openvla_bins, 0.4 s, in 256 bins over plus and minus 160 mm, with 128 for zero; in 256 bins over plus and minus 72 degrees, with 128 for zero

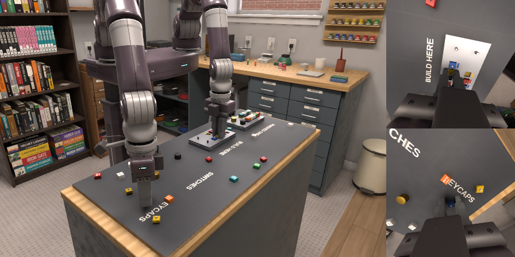R -113 162 653, 0 92 39, 19 38 -90, 24. L 89 18 958, 0 92 39, -76 -25 60, 14. Base. Camera 1283, 1 -92 -40

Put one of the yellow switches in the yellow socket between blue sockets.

128 128 129 128 128 128 3 128 128 128 128 128 128 80 128 128 128
